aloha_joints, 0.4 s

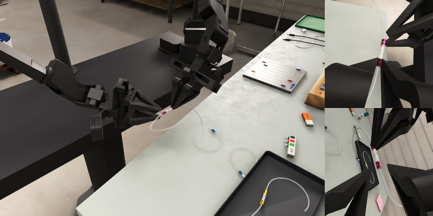R joints 71 25 113 48 -51 66, 349 8 158, 81 57 -12, 17 -2 99, 28. L joints 42 15 98 41 48 108, 361 66 163, -2 -64 -77, -100 2 2, 6. Camera 729 -308 572, -58 52 -63, 66 75 0
[0.731, 0.257, 1.706, 0.724, 0.835, 1.887, 0.08, 1.240, 0.438, 1.971, 0.842, -0.886, 1.161, 0.42]

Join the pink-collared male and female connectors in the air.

[0.614, 0.360, 1.559, 0.689, 0.912, 1.872, 0.00, 1.357, 0.307, 2.041, 1.279, -0.942, 1.267, 0.41]
